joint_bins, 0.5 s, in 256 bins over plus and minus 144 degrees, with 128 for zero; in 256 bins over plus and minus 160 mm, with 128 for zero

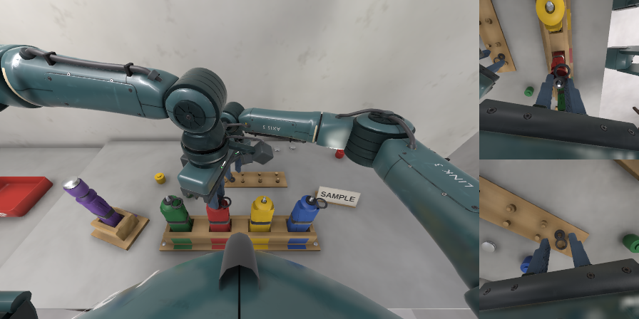R joints 83 7 -94 73 -96 83 25, 492 22 58, 0 1 -100, -66 75 1, 33. L joints 106 26 -94 125 104 -84 -13, 307 48 192, 0 -1 -100, -94 34 0, 20. Torso joints 348. Base. Head 0 45. Camera 111 0 498, 71 0 -71, 0 -100 0

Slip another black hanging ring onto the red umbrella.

128 128 128 128 128 128 128 76 128 128 128 128 128 128 128 0 128 128 128 128 128 128
